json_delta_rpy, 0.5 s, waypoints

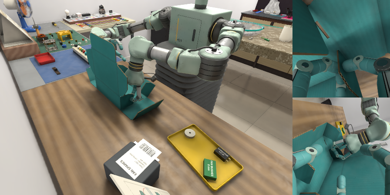R 458 -136 146, -3 98 -20, 73 15 66, 74, tips 0 -45 147, 39 23 147, -39 22 147. L 540 86 31, 22 0 -97, -4 100 -1, 0, tips 0 11 131, 4 -4 131, -6 -4 131. Base. Camera 874 622 512, -50 -63 -60, -79 62 1

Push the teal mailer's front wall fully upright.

{"right": {"position": {"x": -0.8, "y": 0.4, "z": -7.4}, "rotation": {"roll": 0.1, "pitch": 0.2, "yaw": -0.1}, "grip": 0.53, "thumb": {"thumb_x": 0.0, "thumb_y": -0.2, "thumb_z": 0.0}, "index": {"index_x": 0.3, "index_y": 0.0, "index_z": -0.2}, "middle": {"middle_x": 0.0, "middle_y": 0.1, "middle_z": -0.1}}, "left": {"position": {"x": 0.4, "y": -0.1, "z": -14.4}, "rotation": {"roll": 0.2, "pitch": 1.0, "yaw": -0.4}, "grip": 0.13, "thumb": {"thumb_x": 0.0, "thumb_y": -19.7, "thumb_z": -15.7}, "index": {"index_x": -22.2, "index_y": 14.5, "index_z": -26.4}, "middle": {"middle_x": 24.0, "middle_y": 14.9, "middle_z": -26.7}}, "base": {"forward": 0.1, "left": 0.0, "turn_left": 0.0}}
